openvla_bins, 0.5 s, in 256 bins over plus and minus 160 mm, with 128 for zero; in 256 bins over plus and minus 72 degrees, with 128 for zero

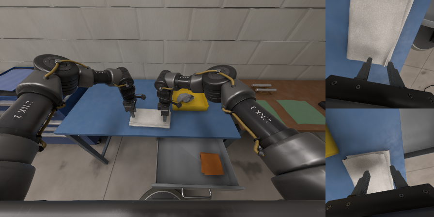R 14 52 734, 0 67 75, -4 75 -66, 52. L -199 31 750, 0 67 74, -2 74 -67, 40. Base. Head 0 48. Camera 1516, 0 -67 -74

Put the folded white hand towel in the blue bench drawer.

123 161 160 128 132 132 121 125 165 161 129 133 133 121 128 128 128 128 128
